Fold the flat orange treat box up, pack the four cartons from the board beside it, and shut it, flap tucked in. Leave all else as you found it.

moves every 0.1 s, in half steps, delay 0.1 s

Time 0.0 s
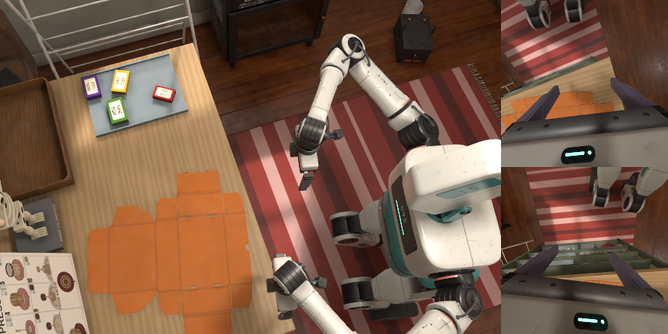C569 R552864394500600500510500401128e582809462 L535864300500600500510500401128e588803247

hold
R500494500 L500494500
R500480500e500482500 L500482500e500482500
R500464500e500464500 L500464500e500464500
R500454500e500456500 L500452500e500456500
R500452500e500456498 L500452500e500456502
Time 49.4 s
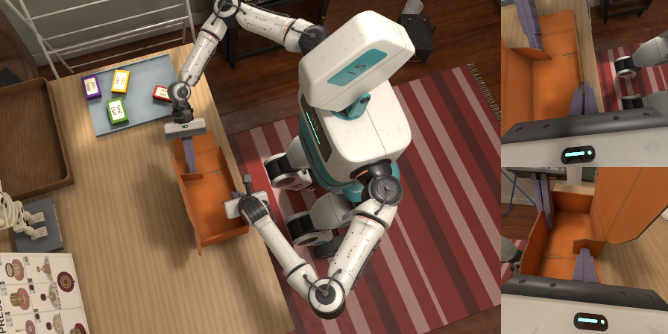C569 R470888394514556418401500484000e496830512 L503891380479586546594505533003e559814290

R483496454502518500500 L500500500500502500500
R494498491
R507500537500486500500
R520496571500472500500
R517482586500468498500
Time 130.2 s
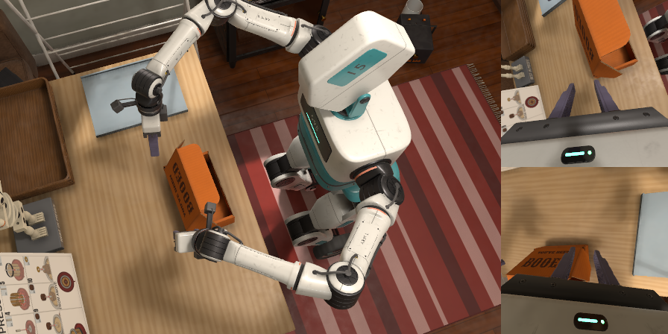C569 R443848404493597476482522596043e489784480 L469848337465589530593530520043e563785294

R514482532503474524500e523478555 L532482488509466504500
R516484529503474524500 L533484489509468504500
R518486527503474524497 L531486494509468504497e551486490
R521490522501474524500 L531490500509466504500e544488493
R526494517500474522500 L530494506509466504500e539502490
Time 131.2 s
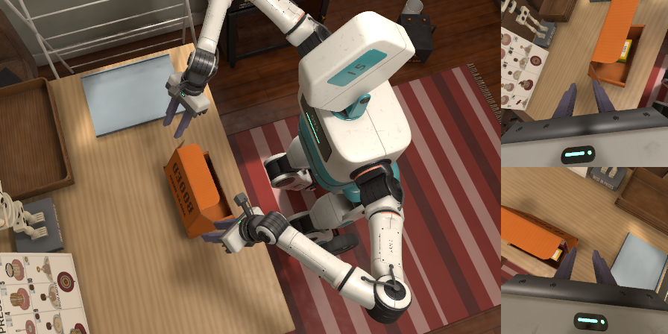C569 R456844414462587468432498573040e501780508 L487844339442580514559529576040e587783286

R539508502502474522500 L531506524509466504500
R539508502500474522500 L531508524509466504500
R528516499500476522500 L518518521507468505500
R511534486502480518500 L499536516507474503500
R502536481500486512500 L488536511506482501500
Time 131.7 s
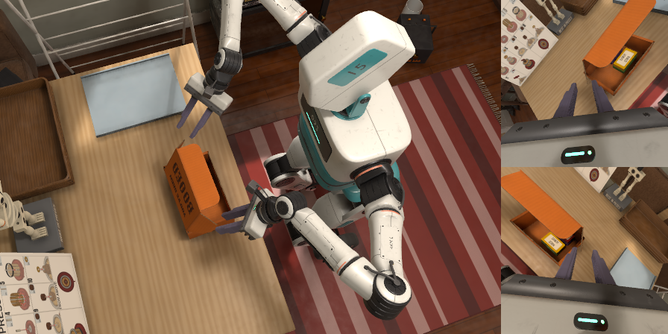C569 R466847414453578458419480555037e505784516 L493847345436577501531526591037e586780288

R500520490 L493520504
hold
hold
hold
L498500500
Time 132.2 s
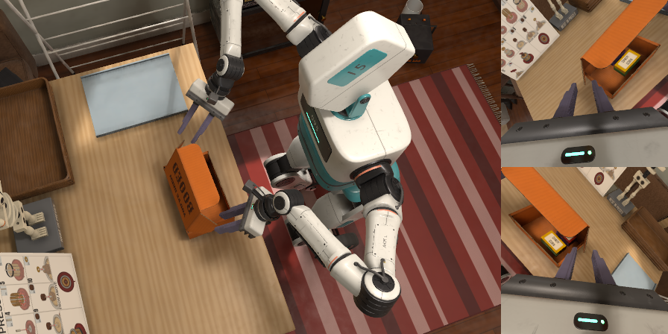C569 R466851412452576456417477552037e503786516 L492851346436577499526524594037e580780290

R498502498500500500491 L496502501500500500491
R488518490e489496484 L484518501e481498506
R478538480500502500483 L469536500500498500483e463504509
R473546477500504498500 L462546501e453512509
R475542476 L464544503502498502500e457514509
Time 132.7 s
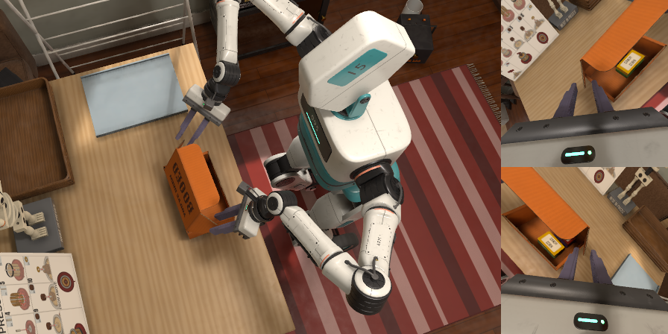C569 R462857410451576457418477552021e501786512 L487856346436577498525523594027e576780291

R485526487 L480526502e476510505
hold
L500498500
R500498500500500500480 L500498500500500500480
hold
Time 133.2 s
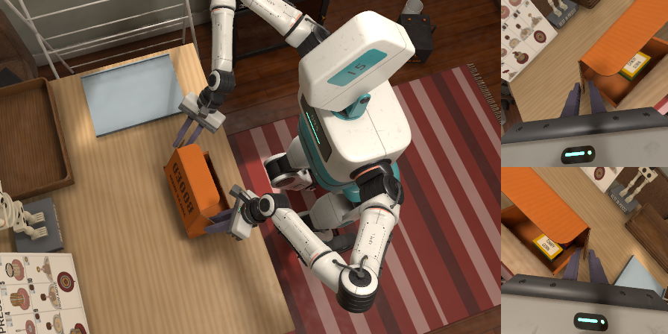C569 R459861407451576457418478553020e497788508 L484861346435576498525523594010e570782292

hold
hold
R500500500500502498500 L498500500502500498500
R495492495502510489500 L492492500506492491500
R490486490502518481500 L486486501511484486500
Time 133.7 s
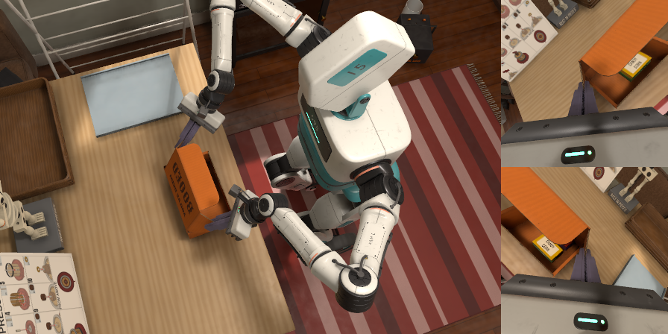C569 R459861407452577458419479555002e497788508 L483861346436577498524522595002e570782292

R487486486498524482500 L480486502514478487500
R487490486497528486500 L476490505513474491500
R487494484496532491500 L474494505511472496500
R484496483495532495500e490484457 L472496503510472498500
R484498483495532495500e491484457 L470498504508472500500
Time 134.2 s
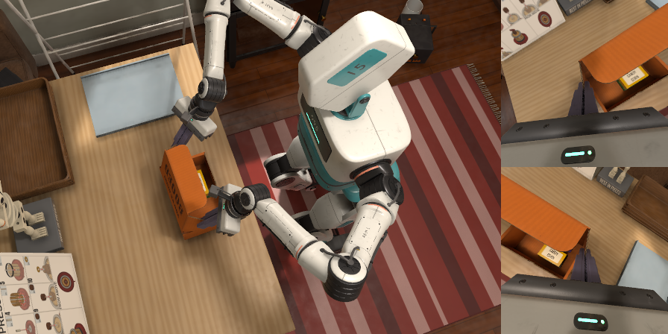C569 R456858403455583469434492574002e494784498 L477858347445583494502509600002e563778298

R485498485495532495500 L473498505508472500500
R487500484493532497500 L473498505506472501500
R485500485494532499500 L471500506507472505500e467494531
R484500483494532501500 L473502505507470505500
R486500482493530504500 L474502503505472507500
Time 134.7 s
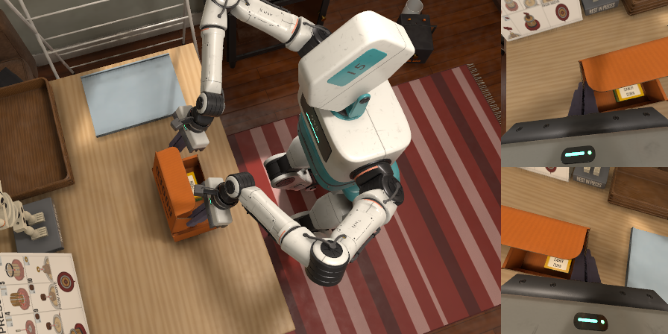C569 R451858399449584479460499592002e492781486 L469858348447584484474502597002e554777306

R494508491491520514500 L486508503499484516500
R504516501489506527500 L500514502491496526500
R511520506490500533500 L511520504488502531500
R511522506490502531500e493514485 L513522506490500531500
R511524504490502531500e489520478 L513524504490500531500e476522511
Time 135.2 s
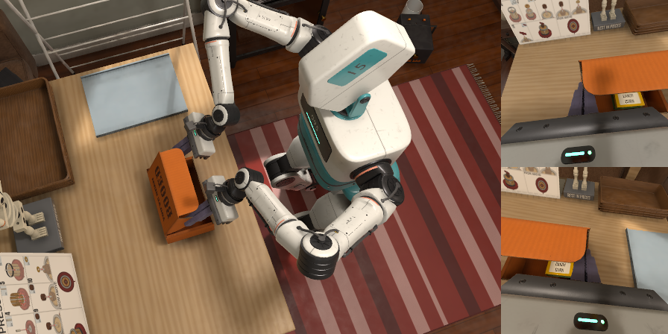C569 R452862398432570478471501596002e490783481 L468862349433570476465499594002e549778309

R513526506490500531500e484532471 L511524504490500531500e469530516
R511526506490500531500 L511524504490498531500e461542518
R509524502489500529500 L509524504491498528500e461546518
R506514501493502518500 L505514503495500517500
hold
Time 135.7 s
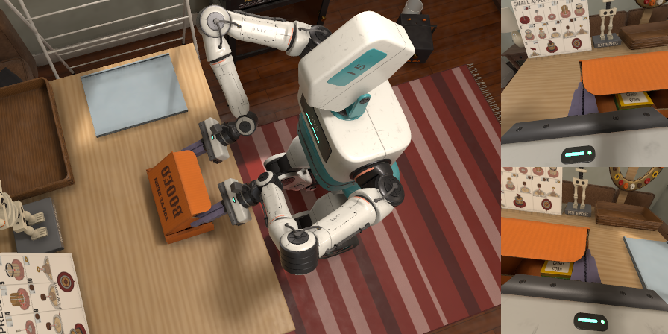C569 R455869399416546472470502595002e486792473 L471869350416546470465498594002e540788314

R500500500500500500500
R500500500
hold
L500500500500500500512
hold
hold
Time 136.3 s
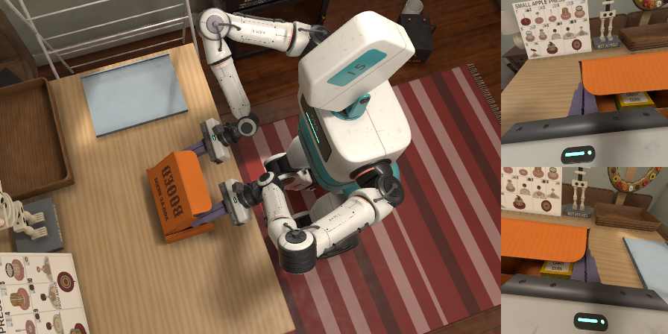C569 R455869399415546473471502596002e486794472 L471869350416546470465498594002e539789314

hold
L507498503
L534484510
L562468512e512476498
L562468482498504498500e537466472
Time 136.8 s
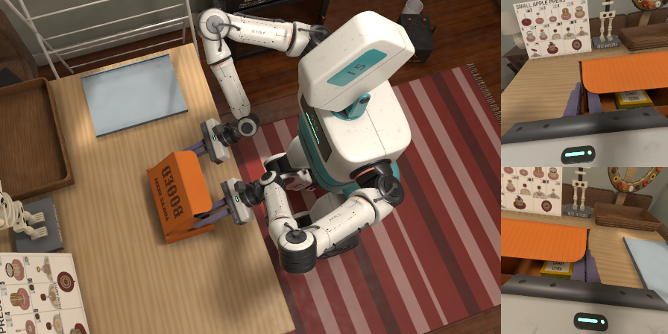C569 R455869399415545473470502596002e486794472 L474867351416546470465498594014e539789314

L547476448493508495504
L528478454487514488500e574470443
L511474482484520483507e570474454
L503470495482524481500e566478463
L502470498480524483503e559484468
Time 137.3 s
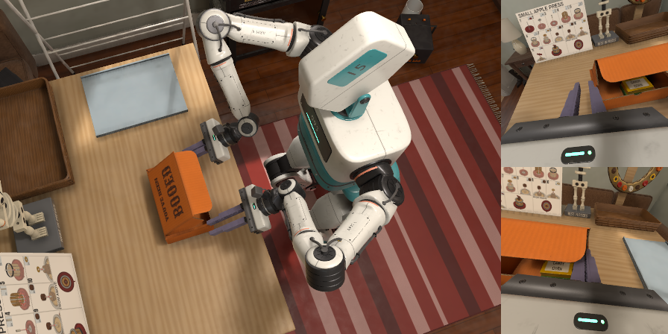C569 R455869399415545473470502596002e486794472 L485859344417550475476508597021e555780302

L500472498480524483500e552488475
L500472500482524481503e551488478
L500470500482524481500e547490481
L502472498480524483503e542494486
L500472500480524483500e535496489
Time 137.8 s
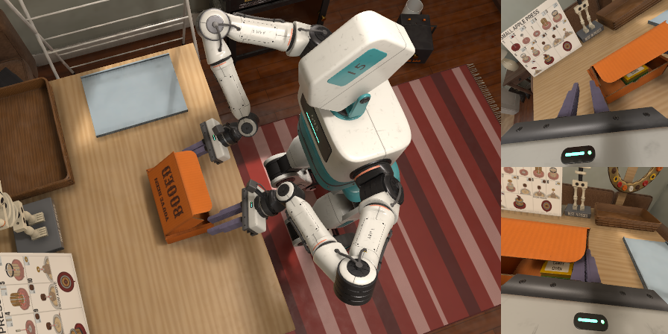C569 R455869399415545473470502595002e486794472 L485851344422560484502527596027e570777295

L498474502482524483503e525494493
L499476504482524481500e517484503
L498478509480524482503
L494480513480526483500
L491482516480526483503
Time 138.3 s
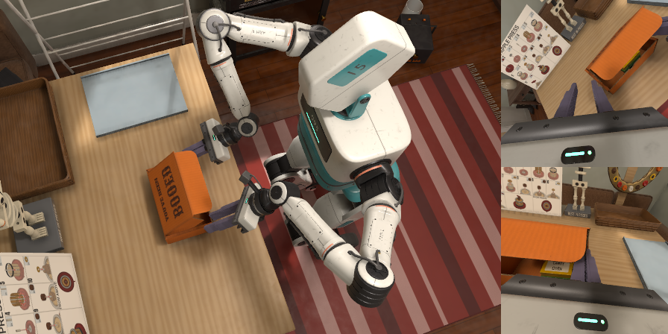C569 R455869399415545473470502596002e486794472 L485844345430570490528541587036e576773295

L490486520480524483500
L487490527482524481500
L484494534482524481500
L481498540480524483505e458476545
L480500543480524483500e454478548
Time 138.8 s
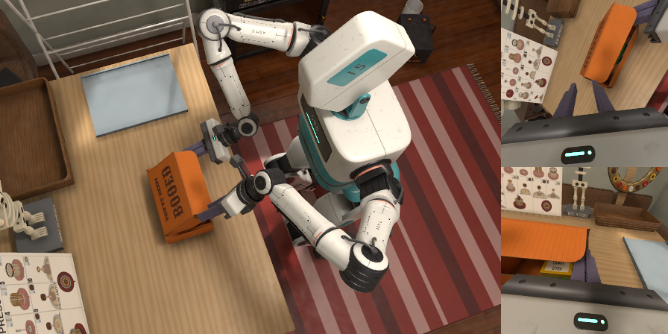C569 R455869399415545473470502596002e486794472 L482841351440580492555548569039e570766302

L480500543482524483503e454486546
L480500541482524483500
L480500543480524483500
L478502545482524483500
L477506549483524485503
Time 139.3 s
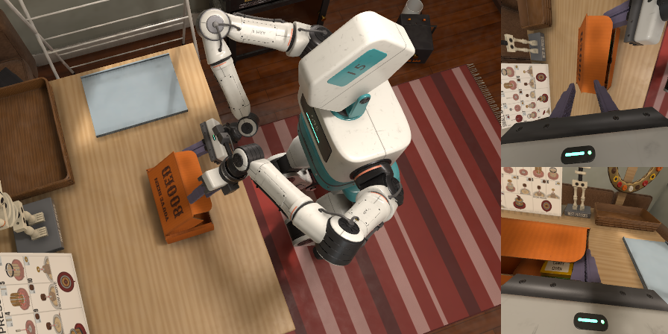C569 R455869399415545473471502596002e486794472 L476841363452587489576548545047e557763316

L477528558487518488500
R500500500500500500512 L476546562493510493500
L485536540
L494512513
hold
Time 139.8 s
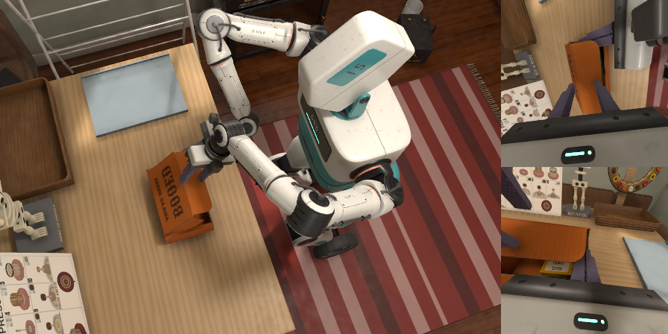C569 R455869399415545473470502595002e486794472 L471848377459590486585543529050e544766330

R504498501
R531482512
R554468528
R535474552499498494500e512472553
R499490567499498486497
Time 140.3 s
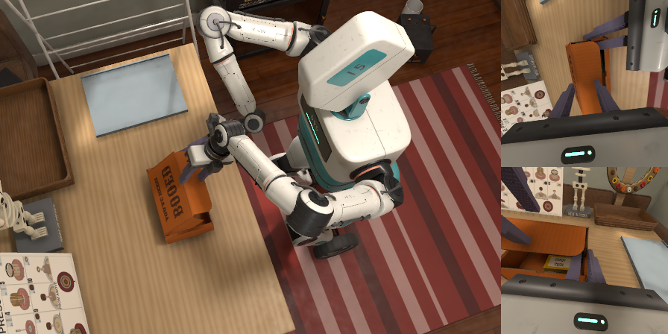C569 R461865402415546473470502595014e486792473 L471848377458590486585544529050e544766330

R485504550501496475500
R485512519502492467500e526502599
R485512499501490463500e523514583
R483512497499492464500e519516564
R485512497499492464500e517506544
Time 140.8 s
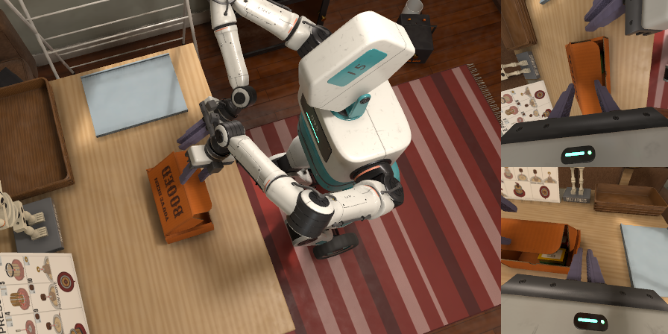C569 R459866411431565468466510594011e492789499 L471848377458590486585544529050e544766330

R487512496499490464497
R489508494499490464500
R489510496499492464500
R489510496501492463500
R489510498501490463500
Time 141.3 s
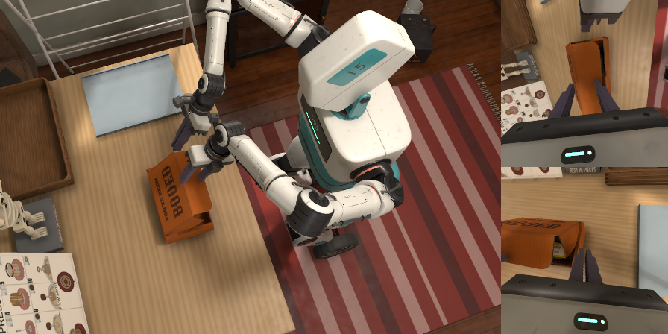C569 R455868410459583463465523591006e496789506 L471848377458590486585544529050e544766330

R491508496499490464500
R491508496499492464494
R491508496499490464500
R493508493499490464500
R498512480500492467500
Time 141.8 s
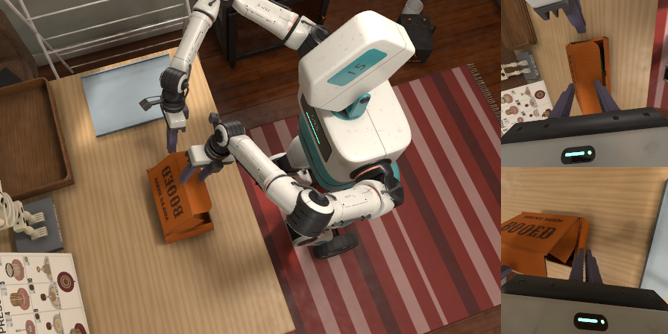C569 R452871409494592460468536588002e492795501 L471848377458590486585544529050e544766330

R506520466499494474500
R506536470499496486500
R503548483
R503532493
R500518500
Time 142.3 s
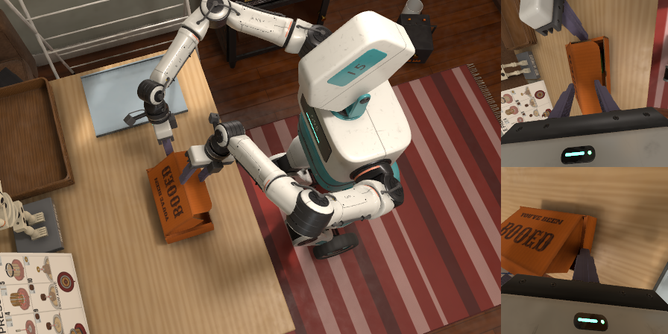C569 R453878403514590459471543586000e486802490 L471848377458590486585544529050e544766330

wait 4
L498500498
hold
hold
L498502498
hold
hold
L498516498
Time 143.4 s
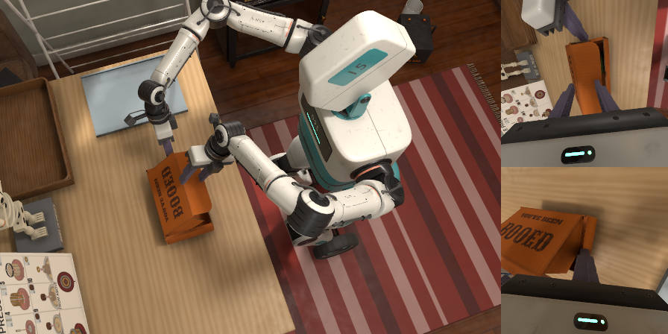C569 R453878403514590458471544585000e486803491 L471848377458590486585544529050e544766330

L495532497
L493546495e487512507
L491552496500500498496
L487554494
L480550492500500500500
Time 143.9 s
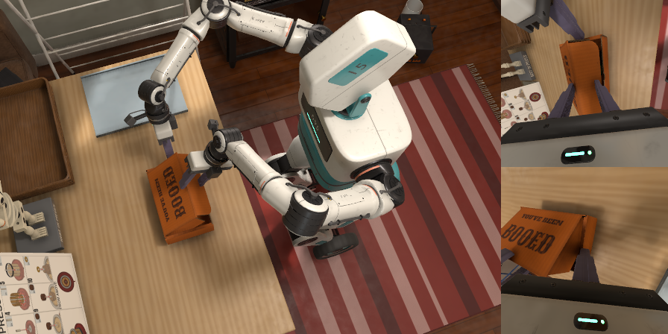C569 R453878403513590458471544585000e486803491 L470858377459590486585543529050e541769331

L487544494
L493540497500500500504
L500536500
L509534502
L528524509
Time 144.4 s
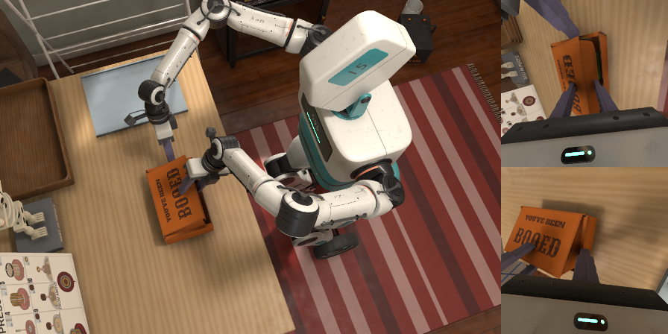C569 R452878403513590458471544585000e486803491 L468868376459590486585544529047e537774332

L544516516
L535524513500500500497
L516540507e492506512
L504544501
L500536500
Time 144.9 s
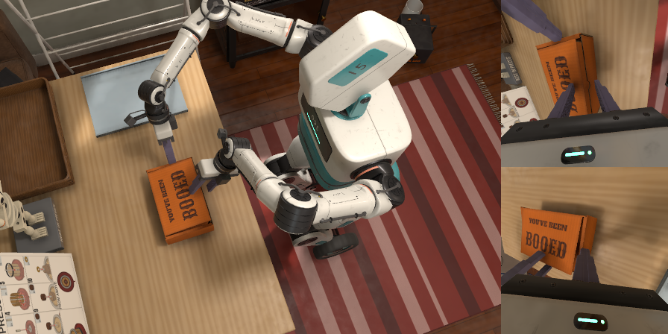C569 R452878403514590458471544585000e486803491 L476876379458590486585544529050e536774334

L498522498
hold
hold
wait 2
L508462490
R501512506504500501512 L516426478501498496511
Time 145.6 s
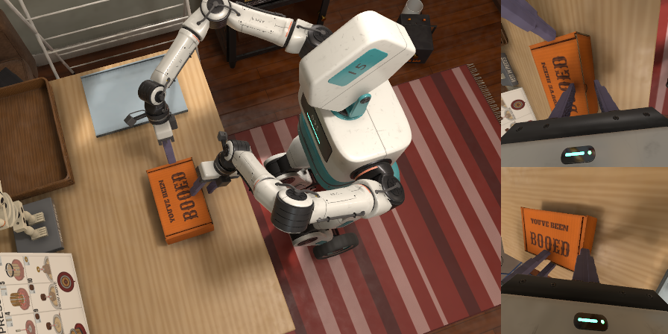C569 R452878403514590458471544585000e486803491 L476879378459590486585544529048e535776334

R497482517 L519424451503500493500
R492452532504500499540 L520444425504500491522
R484430542500500500536 L521452412504500489500
R480432555500500502540e516468531 L521452412502500489518e560492433
R477438562502500502534 L521454412502500489500e560494441
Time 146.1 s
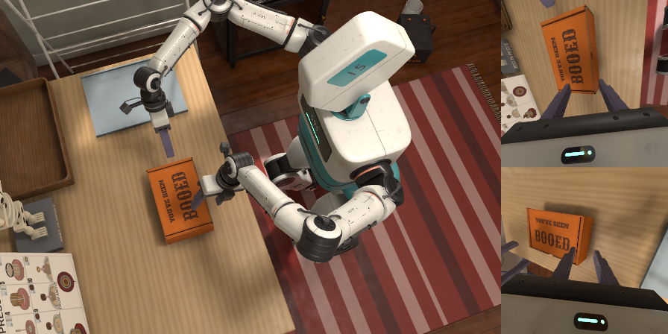C569 R450867410514590459471543586056e488799495 L481861361465593489588537530079e548770317

R480442555 L521458418502500489500
R488466533 L513476451
R496490511 L503492483500498498500
hold
L498502500500500498500
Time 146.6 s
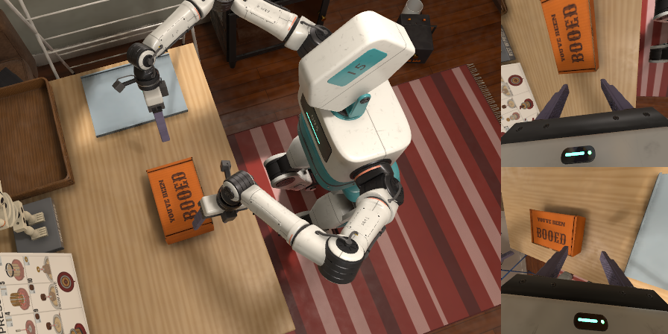C569 R447857420513591460471542586080e491794500 L485854347470595490590531531080e560770306

hold
hold
L500500502
hold
hold
L502500502
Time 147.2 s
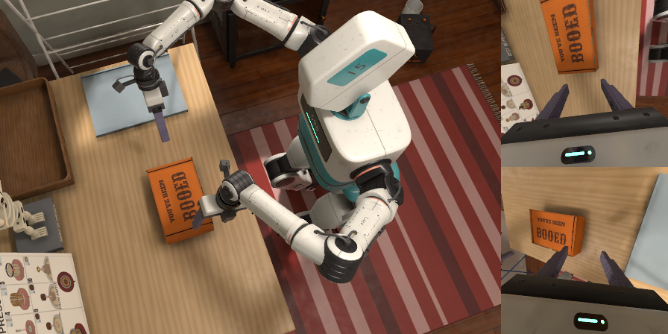C569 R447857420513591460471542586080e491794500 L485854347471595490590530531080e559770306

hold
hold
hold
hold
hold
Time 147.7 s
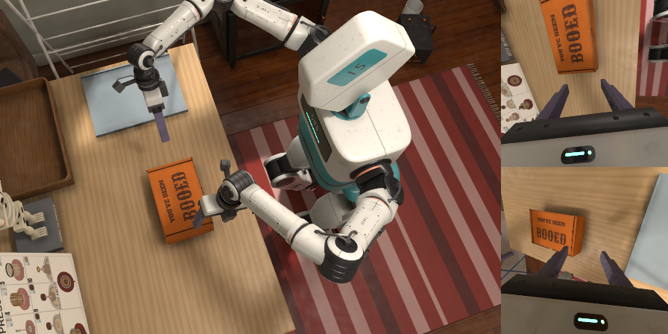C569 R447857420513591460471542586080e491794500 L485854347471595490590531531080e559770306

hold
hold
hold
hold
hold
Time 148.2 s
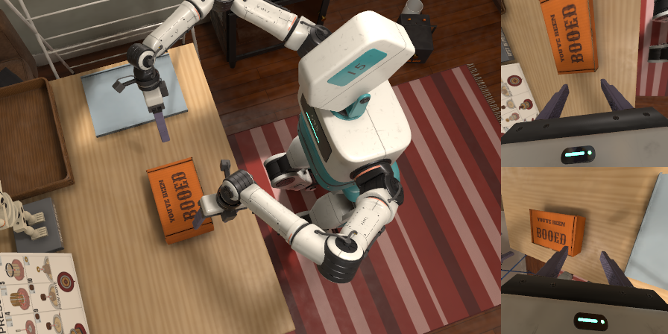C569 R447857420513591460471542586080e491794500 L485854347471595490590531531080e559770306

done
